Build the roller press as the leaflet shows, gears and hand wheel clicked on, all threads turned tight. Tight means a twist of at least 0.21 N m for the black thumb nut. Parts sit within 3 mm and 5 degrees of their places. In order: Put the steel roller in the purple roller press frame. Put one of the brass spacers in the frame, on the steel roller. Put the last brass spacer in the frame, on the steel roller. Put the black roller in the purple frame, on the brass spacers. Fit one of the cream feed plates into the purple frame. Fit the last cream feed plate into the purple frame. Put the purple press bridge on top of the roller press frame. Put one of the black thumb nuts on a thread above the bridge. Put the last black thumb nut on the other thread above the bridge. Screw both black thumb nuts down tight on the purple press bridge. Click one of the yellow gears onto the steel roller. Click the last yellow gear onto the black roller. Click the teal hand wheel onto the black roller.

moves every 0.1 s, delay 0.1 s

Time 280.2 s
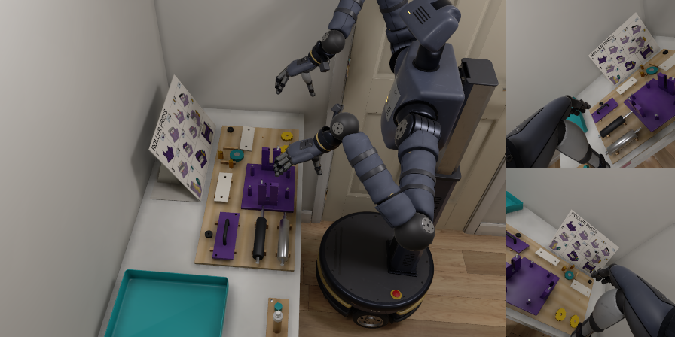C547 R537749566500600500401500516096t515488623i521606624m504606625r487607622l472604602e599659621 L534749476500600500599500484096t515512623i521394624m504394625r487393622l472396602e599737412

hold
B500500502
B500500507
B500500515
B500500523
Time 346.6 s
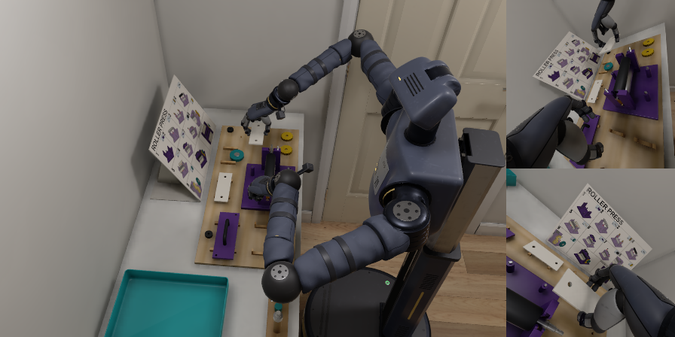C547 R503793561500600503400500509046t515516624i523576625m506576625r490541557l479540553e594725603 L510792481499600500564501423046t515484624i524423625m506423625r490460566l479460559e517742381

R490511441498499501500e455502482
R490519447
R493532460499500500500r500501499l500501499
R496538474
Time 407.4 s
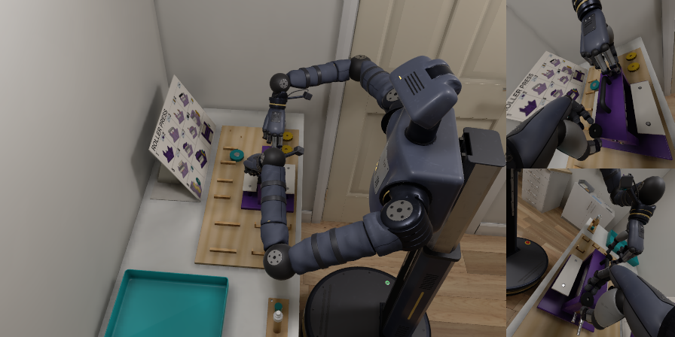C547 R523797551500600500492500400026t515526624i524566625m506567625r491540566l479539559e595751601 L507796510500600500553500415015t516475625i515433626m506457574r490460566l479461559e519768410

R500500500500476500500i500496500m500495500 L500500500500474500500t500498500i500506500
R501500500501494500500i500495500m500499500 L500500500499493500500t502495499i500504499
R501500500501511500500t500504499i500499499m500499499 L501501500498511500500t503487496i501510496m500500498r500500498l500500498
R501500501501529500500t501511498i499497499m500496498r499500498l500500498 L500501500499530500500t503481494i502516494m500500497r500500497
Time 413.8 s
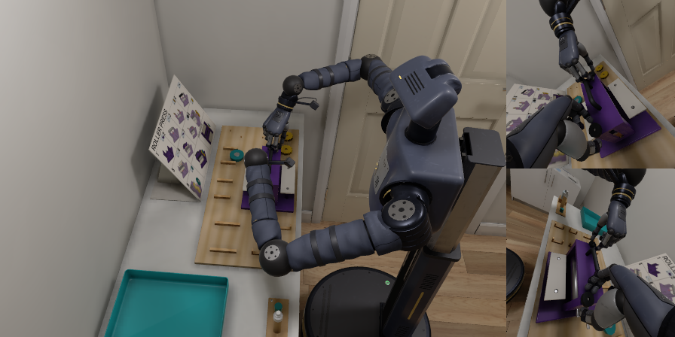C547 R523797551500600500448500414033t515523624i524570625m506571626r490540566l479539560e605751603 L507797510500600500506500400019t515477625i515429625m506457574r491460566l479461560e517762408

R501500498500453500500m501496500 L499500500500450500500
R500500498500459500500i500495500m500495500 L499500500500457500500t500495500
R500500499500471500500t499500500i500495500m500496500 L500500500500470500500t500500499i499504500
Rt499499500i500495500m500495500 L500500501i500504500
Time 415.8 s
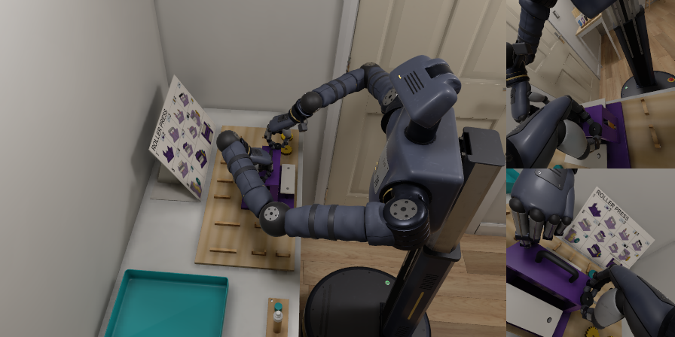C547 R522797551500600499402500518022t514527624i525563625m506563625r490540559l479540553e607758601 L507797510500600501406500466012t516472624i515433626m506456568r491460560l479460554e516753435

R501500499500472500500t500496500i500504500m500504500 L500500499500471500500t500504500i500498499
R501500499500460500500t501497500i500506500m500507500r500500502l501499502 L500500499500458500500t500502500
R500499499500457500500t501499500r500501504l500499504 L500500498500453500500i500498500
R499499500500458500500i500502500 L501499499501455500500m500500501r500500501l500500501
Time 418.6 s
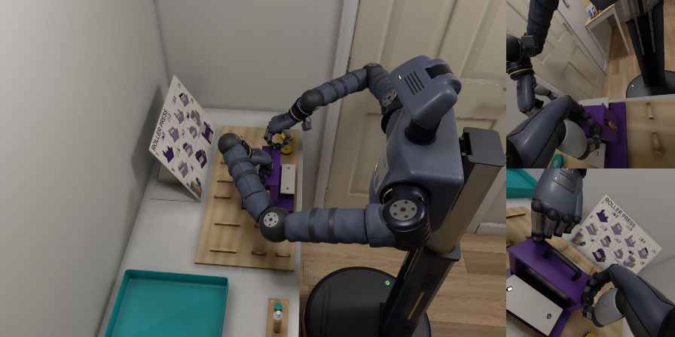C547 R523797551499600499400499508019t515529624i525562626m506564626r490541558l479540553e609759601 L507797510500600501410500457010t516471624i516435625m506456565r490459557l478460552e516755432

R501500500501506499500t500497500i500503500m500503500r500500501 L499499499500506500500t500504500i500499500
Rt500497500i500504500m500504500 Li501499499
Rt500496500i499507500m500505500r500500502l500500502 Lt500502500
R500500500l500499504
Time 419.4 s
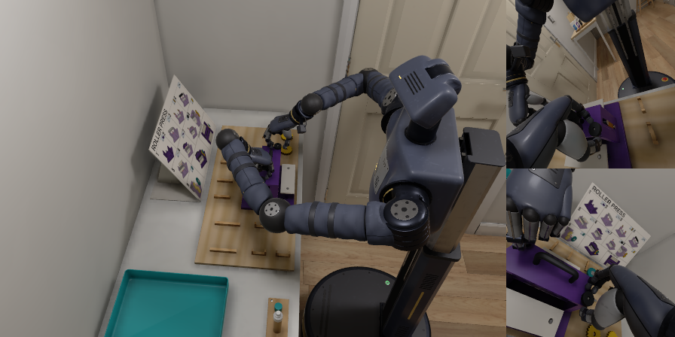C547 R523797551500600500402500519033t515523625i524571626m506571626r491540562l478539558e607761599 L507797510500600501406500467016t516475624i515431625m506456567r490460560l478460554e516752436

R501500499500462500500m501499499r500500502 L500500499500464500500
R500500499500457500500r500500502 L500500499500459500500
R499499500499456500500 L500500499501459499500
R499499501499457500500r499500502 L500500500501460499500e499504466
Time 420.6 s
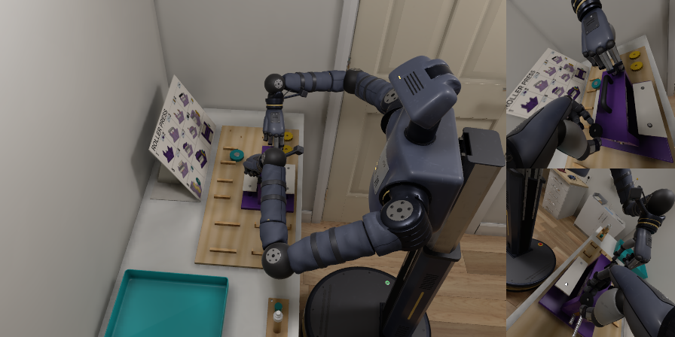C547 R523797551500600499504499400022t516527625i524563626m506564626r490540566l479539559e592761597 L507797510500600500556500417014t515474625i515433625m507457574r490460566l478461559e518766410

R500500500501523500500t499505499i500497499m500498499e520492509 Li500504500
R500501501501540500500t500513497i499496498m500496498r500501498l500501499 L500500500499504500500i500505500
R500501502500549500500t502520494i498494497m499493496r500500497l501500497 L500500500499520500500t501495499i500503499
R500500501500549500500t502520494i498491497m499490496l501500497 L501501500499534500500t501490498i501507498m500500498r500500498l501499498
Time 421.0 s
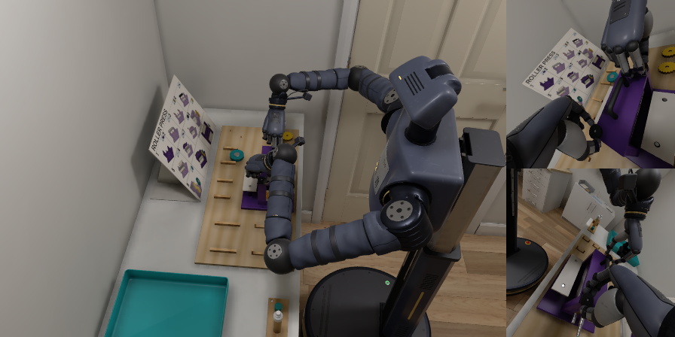C547 R523797551500600500474500404020t515527625i524561626m507563626r490540566l479539559e599758600 L507797510500600501573501432014t514476625i515436626m507457574r490459566l478461560e519768414

R500500500500547500500t502518495r500500497l501500497 L500501499500541500500t501488498i502509497m500500497r500500497
R500500500500545501500r500500497 L499500499500541499500t500489498i502511497m500500497r500500497l501499497
R501500500500543501500r500500497l500500498e512507497 L499500500500540499500t499489497i502513496m500500497r500500497
R501500500500545500500r500500497l500500498e505531490 L499500500500542500500t499488497i502515495m500500497r500500497l500500498
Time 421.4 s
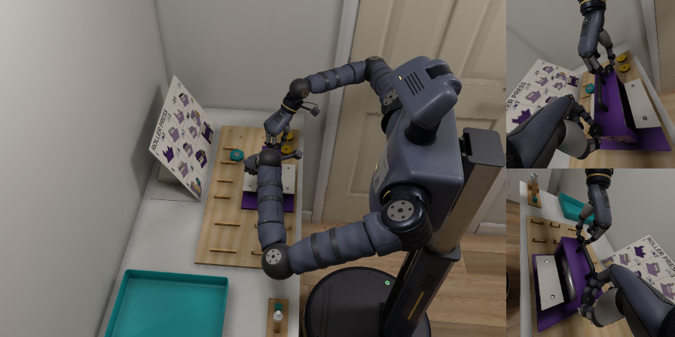C547 R523797551501600500422500438019t516529624i524561626m506563626r490540562l479539556e612751603 L507797510499600500533500405011t516472624i515436626m507456572r490459564l479460558e517763408

R501500500501548500500t502516495 L500500499500545500500t499486496i503517494m500500497r500500497l500500498
R501500500501542500500t501508498i499495499m500495498r500500499e486533486 L499500499500548500500t499485496i503518494m500500497r500500497l500500498
R501499500500530500500t500499500i500499500m500499500r500500502l500500501 L499500499500549500500t498485496m500500497l500499498
R501499500500512500500t500498500i500501500m500501500 L499500499500550500500t498486496i502517494m500500497r500499497l500499498
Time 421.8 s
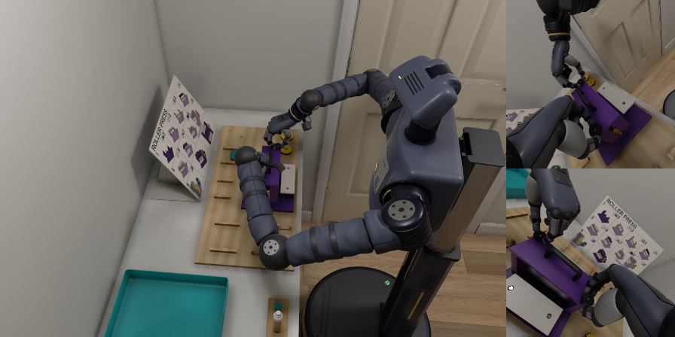C547 R522797551500600500400500507019t516529624i524562626m506564626r490540559l479539554e610764598 L507797510499600500460500408010t516471624i516436625m507456568r490460560l479460555e515759414

R501500500501494500500t500497500i500502500m500502500r500500501 L499500499499550500500t498487496r500500498
R501501500501475499500t500496500i500503499m500503499 L499500499499542500500t499494499i501508498r500500499
R501501500500460499500t500495500i499508499m500506499r500500502l501500502 L499499499499529500500t500501500i501500500m500500502r500501502l500501501e504486529
R500500499500453500500t500497500i499508499l501499502 L499499498t500502500i501499500m500500502e500487511
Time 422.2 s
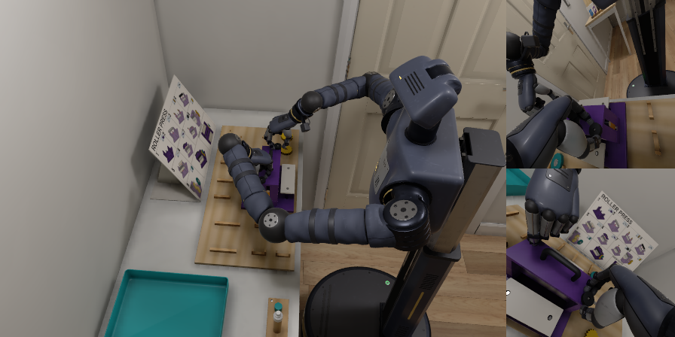C547 R523797551500600500400500501026t515525625i524565626m506567626r490539561l478539555e611764599 L507797510500600501410500456010t516471624i515435625m507456565r490459558l478459553e516754432

R499499499500453501500t500499500m500502500r500500502l501499502 L499500498499497500500t500503500i501498500r500500501e497492494
R498499499499455501500i500501500r500500502l500500502 L499501498500485500500t500504500i500497500e495500483
R499499500499454500500i500498500l500500503 L499501499500471500500
R500499500500452500500t500504500m500496500r500501503 L500501499500460499500
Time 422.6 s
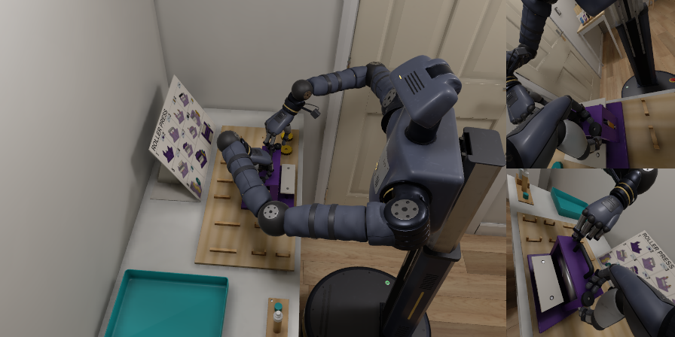C547 R523797551500600500422500437034t515523624i523572625m506571626r490539563l479539557e611757601 L507797510499600500410500457015t516474624i516431626m507456567r490460559l478460554e515751432

R500500500500450500500t500506500i500496500m500494500r500501502 L500499500501454499500
R500500499500450500500i500496500m500494500 L500499500501452500500m500500501r500500501l500500501e498503459
R501499498500461500500t500505500i500496500 L501500499500453500500m500500504r500500503l501501502
R500499499500475500500t499500500i500496500m500500499 L502500499500454499500t499501500m500500505r500500504l501502503e503507476
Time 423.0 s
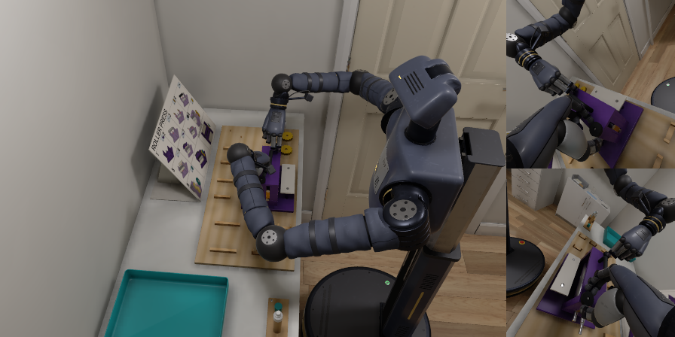C547 R523797551500600500485500401025t515527625i523568625m506566626r490540566l479539560e597763597 L506797510499600500456500410017t516476624i516430626m507456567r490460559l478460554e514755414

R500500500500492500500i500496500 L502499500501454499500m499500505r500500504l501501503e510525488
R500500500500508500500i500496500 L500500501501453500500t499500500i499502499m499500504r499500504l500500504e510526497
R500501500501525500500i500496500 L499500500500452500500t499495500i499506499
R500501500501541500500i500496500 L500500500500451500500t500495500i499505500m500500501
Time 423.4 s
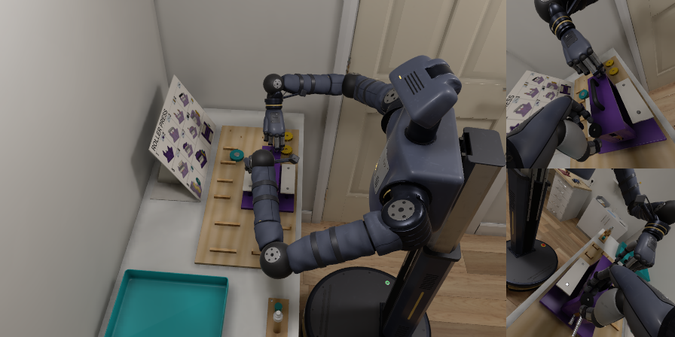C547 R523797551500600499501499400024t516526625i523563625m506565625r490540566l479539560e593764595 L507797510500600500524500403018t515476624i516430626m506457573r490460564l479461558e517762407

R501500500500549500500t500505499i500499500 L500499501500459500500t500496500i500504500
R500500501500550501500t502511498i499497499m500498500r500500498l500501498 L500500501500472500500t501500500i500501500
R499500501500548500500t503516496i499494498m500493498r500500497l501500497 L499501501499486500500t502492498i501506498m500500499r500500499l500500499
R499500500500546500500i499492497m500492497r500500497l501500497e519500501 L499501500499502500500t503485496i502512496m500500497r500500497l501500497
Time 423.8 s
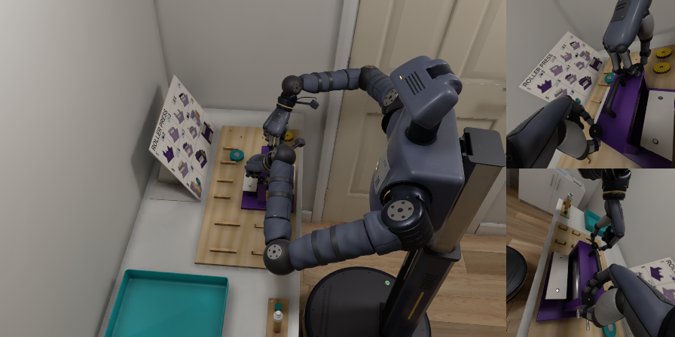C547 R523797551500600500438500422022t515528624i524563626m506567625r490540566l479539559e608758601 L507796510500600502574501433014t513474625i515434625m506457574r490460566l479461560e519767413

R499500499500546500500t502515496i498491497m499491497r500500497l501500497e510527489 L500501500499516500500t503482495i502515495
R500500500500550500500t502516495r500500497e500539483 L500501501499531500500m500500497r500500497l501499497
R500500501500550500500t501511497i499494498m500494498r500500498 L500501501499544500500m500500497r500500497l501499497
R500499501500538500500t500503499i500498499m501498499r500500501l500500501 L500501500500548500500m500500497
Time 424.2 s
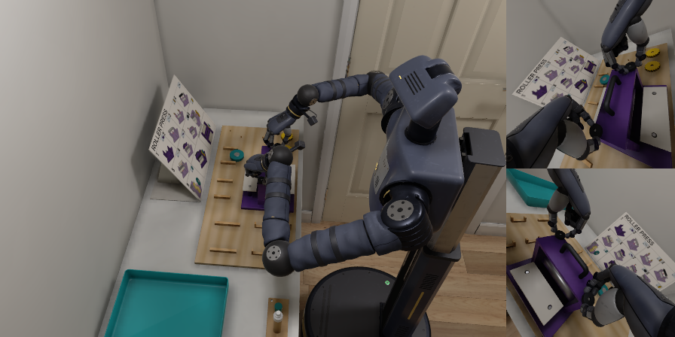C547 R523797551500600500402500482019t515530624i524562625m506565625r490540561l479539555e613766597 L507797510500600500558500418011t514473624i515437624m506457571r490460563l479461557e518765410

R500499501500522500500t500499500i501500500m501501500 L500501500500547500500m500500497r500500497l500500498
R501500501501504500500t500498500i500502500m500502500r500500502 L501501500500546500500t501484496m500500497l500500498e495487507
R501500501501489500500t500497500i500503500m500503500 L501500500500546500500i502515496m500500497r500499497l500500498
R500500501500472499500t500495500i499505500m500504500 L501501499500547500500
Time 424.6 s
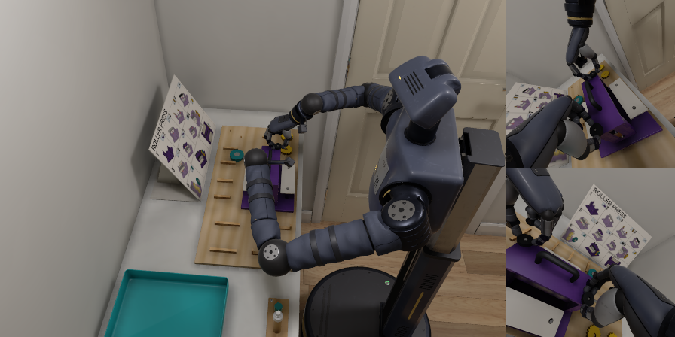C547 R523797551499600499402500519023t515528624i525563625m507567625r491540562l479539556e609773593 L506797510500600500499500400010t515472624i515436625m506456568r490460560l479460554e515759409

R500501500500456499500t500496500i499507500r500500502l500500502e513475514 L501501499500549500500t500486496i503516495m500500497r500499498l500499499e497490534
R500500499500450500500i499505500m500501500 L500501499500548500500
R499499500499450500500i500502500 L500500499500546500500r500499499l500499499
R499499500499450500500r499500501l500500501 L500500498500538500500t500494499i501508498m500499500
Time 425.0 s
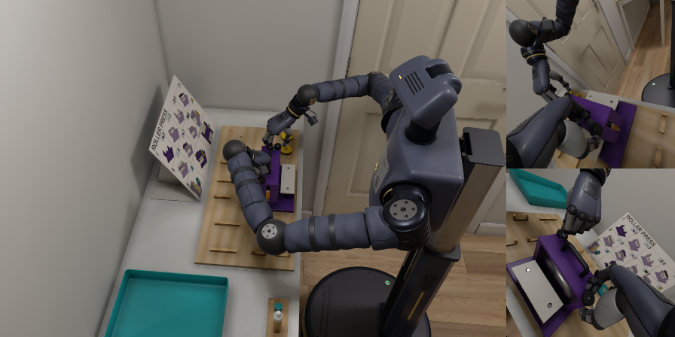C547 R523798551501600501404501470032t515523624i524570626m507571625r491540564l479539557e613764598 L507797510500600500433500425009t514470624i515435625m506456564r490459557l478460552e514754423

R499499499499450501500l500500501 L499501498500527500500t501500500i499500500m500500501r500500501l500501501
R499499499499449500500t500505500i500495500m500495500r500500501l500500501 L499501498500516501500t501502500i500498500r500501501l500501501
R499499499499448500500 L499501498500507501500t500503500i500498500
R500500497499455500500t500505500i500494500m500496500 Lt500504500i500497500
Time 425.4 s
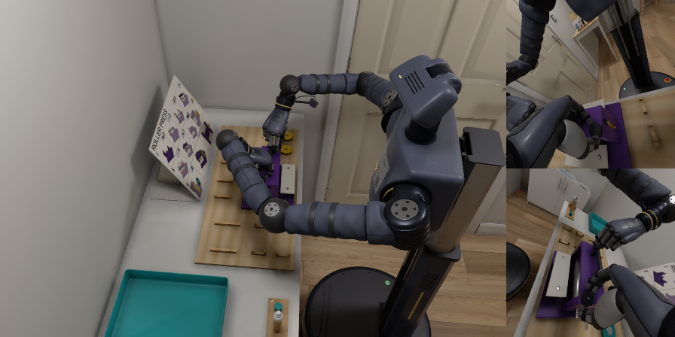C547 R523797551500600500460500409030t515524624i524570626m506568625r490540565l479539559e603765597 L507797510500600501405500468012t514471624i515433625m506456564r490459558l478460552e516751436

R500499498500469500500t500504500i500494500m500495500 L500500499
Rt499500500i500494500m500495500
R500500500501504500500t499500500i500494500m500495500
R500501500501523500500t499505499i500498499m500498499 Li501501499
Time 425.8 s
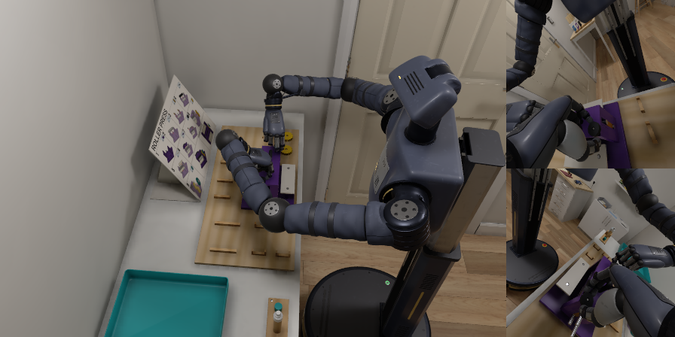C547 R523797551500600499506499400022t516526625i524562626m507563626r490540566l479539559e591767593 L506797510500600501405500470017t514475624i514429626m506456564r490459558l478460552e516751436

R500501501501541500500t500513497i499497498m500496498r500501498l500500499
R501500502500550500500t502520495i498494498m499493497r500500497l501500497 Li500501500
R501500501500551500500t503520494i498492497m499491496
R500500500500550500500m499489495r500500497l501501497e531493506
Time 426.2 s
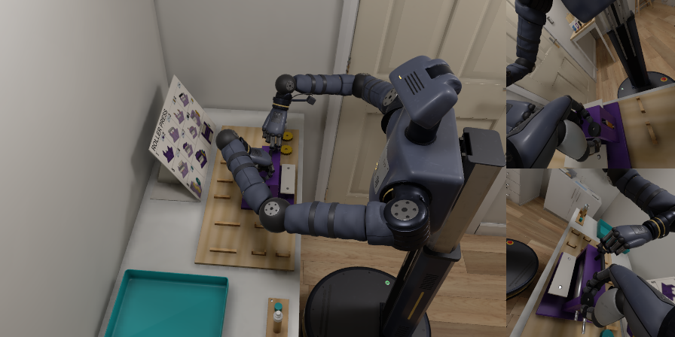C547 R523797551500600500455500411020t515528624i524562625m507564626r490540564l479539558e604765597 L507797510500600501405500470017t514475624i515429625m506456564r490459558l478460552e516751436

R500500499500550501500t503516495i498490497r500500497e522514495
R501500500500551501500r500500497l500500498e511525487
R501500500500552500500t502517495i499491497m500490496r500500497l500500498
R501500500501548500500t501510497i499494498m500494497r500500499
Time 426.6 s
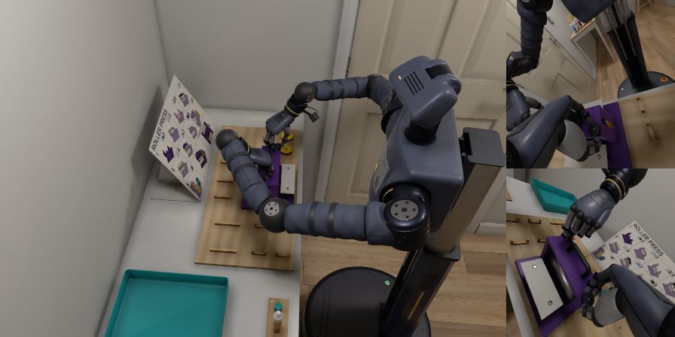C547 R523797551500600499406500467019t516529624i524562626m506564625r491540561l479540555e613768596 L507797510500600501405500470017t514475624i515430625m506456564r490459558l478460552e516751436

R501499500501535500500t500501500i500499500m500499500r500500501l500500501
R501499500500521500500t500498500i499501500m500501500
Rt500497500i499502500m500502500
R501500500501503499500t500496500i499503500m500503500
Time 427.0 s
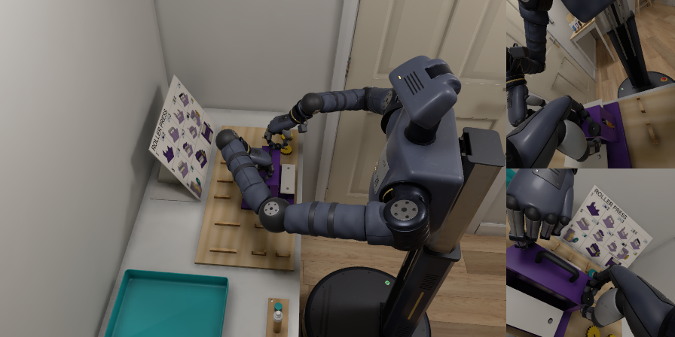C547 R523797551499600499402499520022t515528625i524563626m506566626r491540560l479540555e609777591 L507797510500600501405500470017t514475624i515429625m506456564r490459558l478460552e516751436

Rt500495500i500506499m500504499r500500501l501500501
R500500500500500500500t500497500i500506499r500500502l500500502
Rt500499500r499501503l500499502
Ri500502500r499501503l500499502
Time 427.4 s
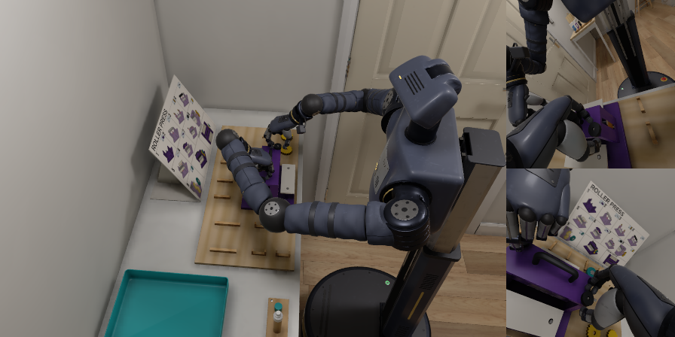C547 R523797551500600500403500523031t515524624i524568625m506570625r491540561l479540556e608778590 L507797510500600501405500470017t514475624i515430625m506456564r490459558l478460552e516751436

R500500500500497500500i500500501r500500502l500500502 L500500500500497500500
R500500500500490500500i500499500r500500502 L500500500500490500500
R500500500500479500500i500499500l500500502 L500500500500479500500e495504478
R500500500500465500500r500500501 L500500499500466500500m500500504r500500502l501500502
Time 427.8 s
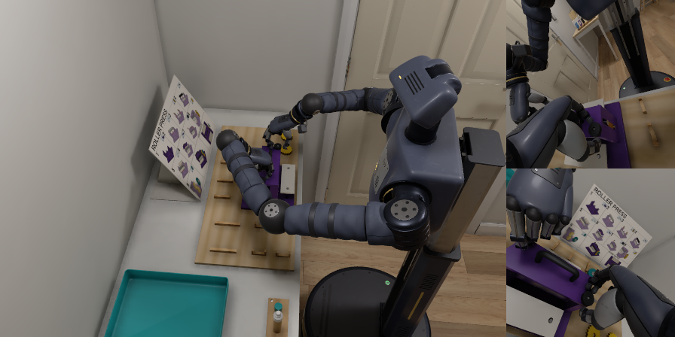C547 R523797551500600500401500515033t515523624i524571626m506571625r490540565l478539558e609776591 L507797510500600501407500463017t514475624i515430625m506456564r490459558l478460552e516752434

R500500499500455500500 L500500499500457500500t500501500m500500506r500502503l501502503
R500499500500452500500e501481510 L500500499500453500500t501501500m500500506r500501505l501501505
R500499500500451500500t500505500i500495500m500496500 L500500500501453499500m500500505r500500504
R500499500499452501500 L501500500501454499500r500499503l500499503
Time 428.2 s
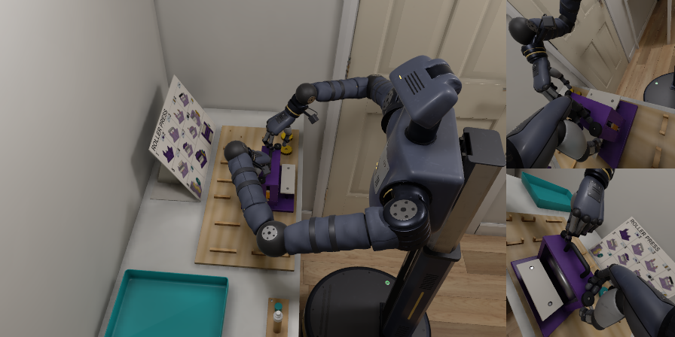C547 R523798551501600501411501455033t515523624i524570625m506571625r490540566l478539560e613767597 L506797510499600500444499417017t514476624i515430625m506457570r490461561l479461556e514755417

R500500500499457501500t500505500i500495500m500496500 L501500500500454500500m500500502r500499503l500500502e503508478
R500500500499468500500t500505500i500495500m500496500 L500500500500454500500m500500502r500500502
R499499500500481500500t499500500i500495500m500496500 L500500500501454499500t500496500i500505500r500500502l500500501e505512496
R499500499500498500500i500499500m500496500 L500500500501454500500
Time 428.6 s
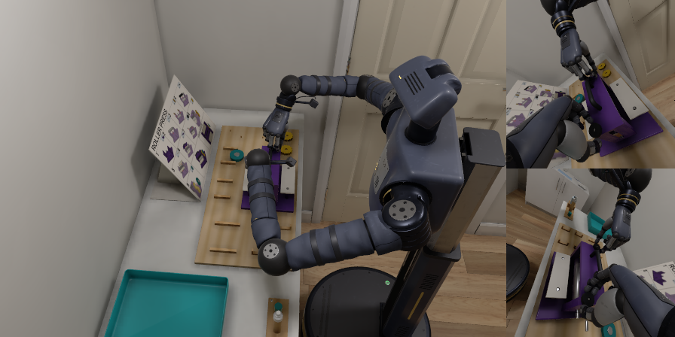C547 R523797551500600500449500414024t516527625i524565625m506566625r490540566l478539560e604767596 L507797510499600500502500400018t515476624i515430625m507457573r490460565l479461559e515758407

R500500500500515500500t499507498i499498499m500499499l501500499 L500500501500455500500i500505500
R501500501500532500500t500515496i499496498m500497498r500500497l501501498 L500499501500465500500t500502500i500505500
R501501501500544500500t502521494i499492497m500495497l501500497e525494505 L500499501500479500500i501505500
R500500500501548500500t503518495m500493498r500500497l501500497 L500500500499498500500t501500500i500502499
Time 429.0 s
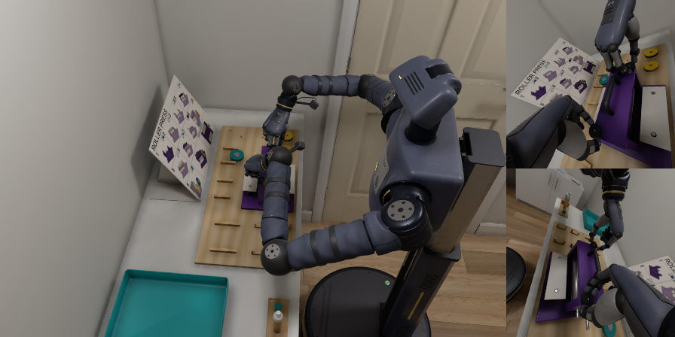C547 R523797551500600500437500422021t514528624i523563625m506565625r490540565l479539559e608766597 L507797510500600501567501425013t514475624i515435626m507457574r490460566l478461559e517763411

R499500499501549500500m500492497r500500497 L500501499499515500500t501492499i501507498m500499499r500500499l501500499
R499500499500549500500t503515496i498491498r500500497l500500498e499518490 L499501499499531500500t501486497i502513495m500500497r500500497l501500497
R500500500500546500500t502511497i499494498m500494498r500500498 L500500500500542500500t501483495i503517494
R500499500500535500500t501503499i500499499m500499499r500500501l500500501 L500500500500546500500t501484496m500500497r500500497l501500497
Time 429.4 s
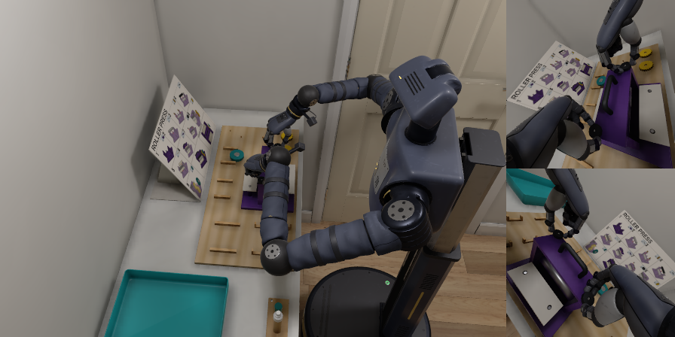C547 R523797551500600500401500484019t515530624i524563625m506565625r490540561l479539556e613769596 L507797510500600500552500415011t516473624i515437625m507456573r490460565l479461558e516762409

R500499500500522500500t500499500i500501500m500501500 L499500499500546500500m500500497r500500497
R500500500500504500500t500498500i500503500m500503500 L499500499500546500500t500485496m500500497r500500497l500500498
R500500500501488500500t500497500i500504500m500503500 L500500499500546500500m500500497r500500497l500500498
R500500500500471500500t500497500i500504500m500504500 L500500499500546499500m500500497r500500497l500500498
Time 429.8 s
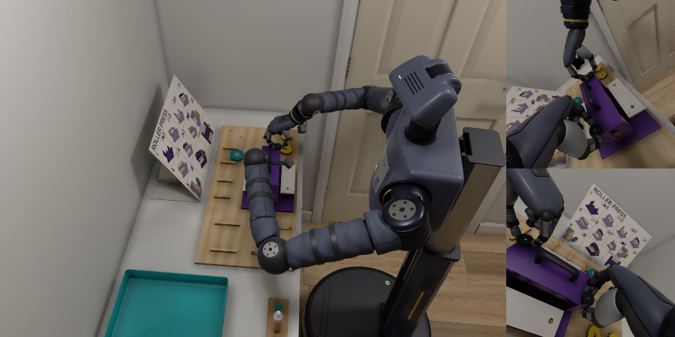C547 R523797551500600499402500519023t515528624i524564625m507566625r490540562l479539556e609775592 L507797510499600500494500400010t517472624i515436625m507456569r491460562l479461555e515757409

R500500500500458500500t500497500i500503500m500502500r500500501 L499500499500547499500
R500500500500452500500i500502500r500500502l500500502 L499500498500548500500t499486496m500500497r499499498l500499498
R499500500499451500500t500504500i499498500m500497500r500500504l500500503e495488506 L499500498500547500500t499489497i502514496
R498499500499451500500t500505500i499496500m500496500 L498500498500537499500t500496499i501506499m499500500r501500500l501500500
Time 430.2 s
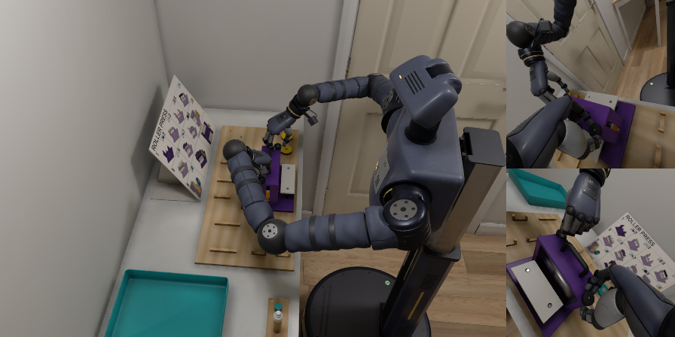C547 R523798551500600501404501471030t515525624i524569625m507570625r490540563l479539557e613765598 L507797510499600500431500428010t516471624i515436625m507456566r491460559l479461553e515755424

R499499499499452500500t500505500m500496500 L498499498499524500500t500501500i500499500m500500502r501501501l500501501
R499499498499462501500t500499500i500496500m500496500 L499500498499506500500t500503500i500499500
R500499498499476501500t501500500i500501500m499500500 L499500499499490500500t500504500i500499499
R501499499500494500500t501507498i500499499m500499499r500500499 L500500499500473500500i500499499
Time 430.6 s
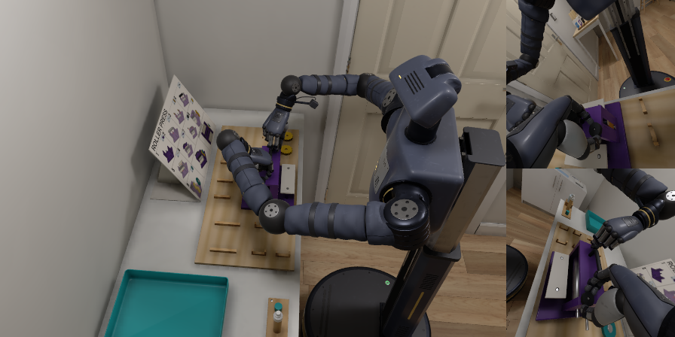C547 R523798551500600500452500413024t515527625i523565625m507566625r490540566l479539559e605766597 L507797510500600500407500465012t516472624i515433626m507456566r491460559l479461553e516752434

R501499500500511500500t501515496i499496498m500496498r500500497l500500497 L500500499500459500500e495510458
R500500500501529500500t501518494i499493498m500493497l501500497 L500500499500453500500
R500500499501543499500t502514496i499495499m500494498r500500497 L501500499501452500500i501501500
R500499499500547500500t502510498i500496500m500496499r500500497l501501498e521496503 L501500499501453500500
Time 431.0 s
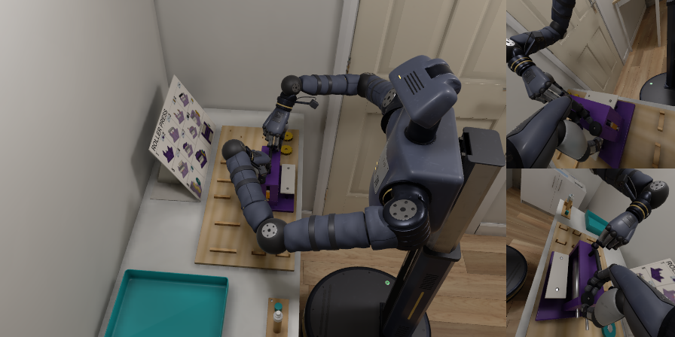C547 R523798551500600500440500420021t515529624i523565624m506565624r490540564l479539557e608765598 L506797510499600499438499421016t516475624i515431625m507456567r491460559l479461553e514756419

R500499499500547501500t502511497i499495499m500495498l500500498 L501500500501455500500t499501500i500499500m500500504r499500502l500500502e502505473
R500500499500547500500t502514497i499494499m499494498r500500497l500500498 L501500501501455499500e505512485
R500500500500546500500t502513497l500500498 L501500500500454499500t499500501i500500501m499500507r499500506l500500505
R500499500500539500500t501506498i500497499m500497499r500500499l500501500 L499499500500454500500t500497501i500503501r500499506l501500505
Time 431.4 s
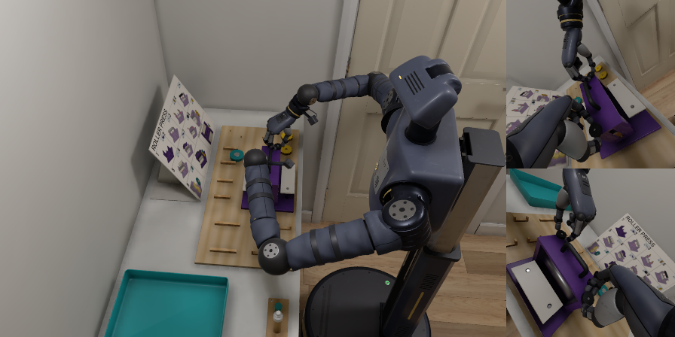C547 R523798551500600500402500478021t514530624i523565625m506565625r491540561l479539555e613766598 L507797510500600500503500400017t516476624i515431625m507457570r490460560l478461554e516759408

R500499500500527500500t500499500i501500500m501500500r500500502l500500501 L499500500500453500500t500496500i500505500
R500500500501509500500t500498500i500502500m501502500r500500502 L500500501500461500500t500495500i500507500
R500500500501492500500t501497500i500503500m500503500 L500500501500473501500t499500500i500507500
R501500500500475499500t501497500i500504500m500503500 L501499501500490500500t501499500i500502500
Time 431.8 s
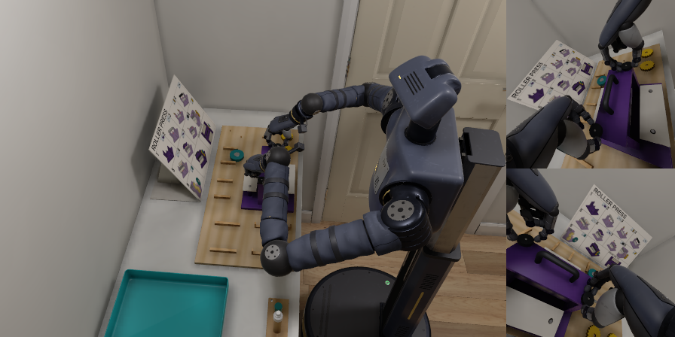C547 R523797551499600499402500518023t514528624i524565625m506566625r491540561l479540555e609773593 L507797510500600500559500419013t515474624i515434626m506457574r490460566l479461559e517763411

R501500500500460499500i500502500 L501500500499508500500t503491498i501507497m500500499r500500499l500500499
R500500500500453500500t500498500i500502500r500500502l500500502e508477512 L500501500499525500500t503484496i502513495m500500497r500500497l500500498
R499499501499451500500t501502500i500499500m500499500r499500505l500499505 L500501500499539500500t502484496i502514496l500500497
R499499501499451500500t501505500i500496500m500496500 L500500499500545500500t501490498i501507498m500500497r500500497
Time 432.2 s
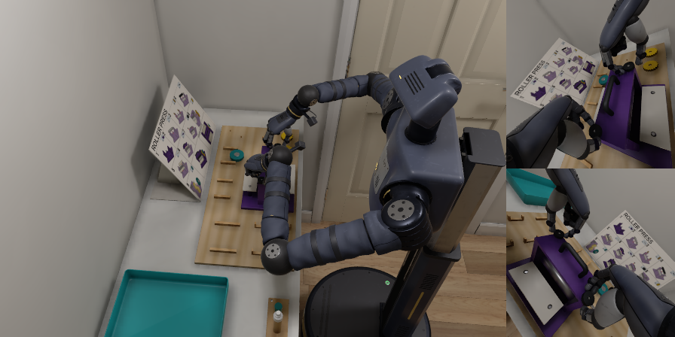C547 R523798551501600501406501466029t514525624i524569625m507569625r491540562l479540556e613764598 L507797510500600500557500418011t515473624i515437625m506456573r490459565l479461558e517763410

R499499500499452501500 L499500499500546500500t500491498i501508498m500500497r500500497l501499497
R500500499499461501500t500504500i500496500m500496500 L499500500500546500500t500490497i502512496m500500497r500500497
R500500500499473500500t499499500i500496500m500496500 L499500500500545499500t499488497i502514496m500500497r500500497l501499498
R500500500500488500500t499499500i500496500m500496500 L499500499500546499500t499485496i502516495m500500497r500500497l500500498
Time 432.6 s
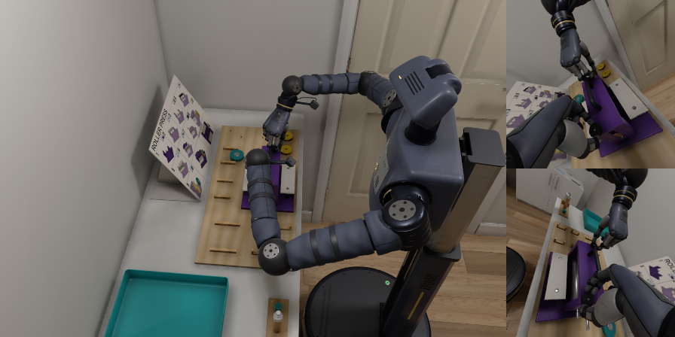C547 R523797551500600500449500414023t516528625i524565625m507566625r490540566l478539560e606764598 L507797510499600500492500400011t516472624i515436625m506456569r490460561l479460555e515758409

R499500500501505500500i500495500m500501500 L499500499500547500500t499484495i503518494m500500497l500500498
R500500500501522500500t499506499i499499500m500499500r500500499l501501499 L499500499500547500500m500500497r499499497l500500498
R500501500500538500500t500513497i499498499m500496498r500501498l501501498 L499500498500548500500m500500497l500499498
R500501500500546500500t501514496i499497498m499494497r500500497l501500497e524493505 L500500499499542500500t499493498i501510497m500500499r500500499l500499500
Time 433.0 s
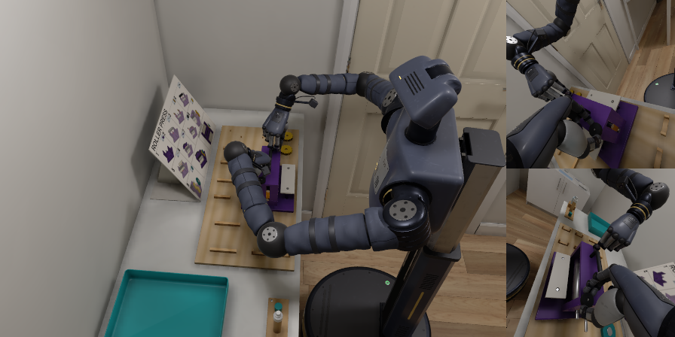C547 R523797551500600500445500417022t515527625i524562626m507565625r490540566l479539560e606764598 L507797510500600501430500429010t517470624i516435626m506456566r490459558l479460552e515756422

R500500500500547500500i499495498m499493497r500500497l501500497 L500500499499529500500t500501500i499501500m500500502r501501501l500500501
R499500500500547500500t502514496i498493498m499491497r500500497 L499499498499517500500t500502500i499499500m500500502e502489518
R499500500500548500500t502515496i498492498m500490497r500500497l500500497e495521490 L499499499499508501500t500503500i500498500r500500501
R500499500500544500500t501508498i499496499m500495498r500500499l500500499 Lt500504500i500498499
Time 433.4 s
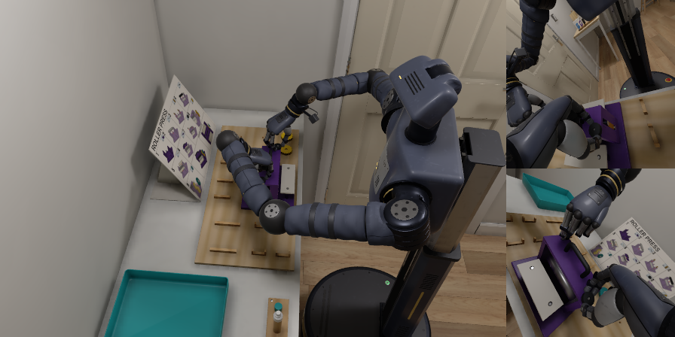C547 R523798551500600500404500472019t516530624i524563625m506565625r490540563l479539556e613763599 L507797510501600501405501468012t517472624i515433626m506456566r491460558l479460552e516751436

R500499501500532500500t500501500i501500500m500500499r500500501l500500501 L500501500500500500500i500498499
R500499501501519500500t500498500i501501500m500502500r500500502 Li500498500
R500499501501508500500t500498500i500503500m500503500
Rt500497500i500504500m500504500 Lm500500501r500500501l500501501
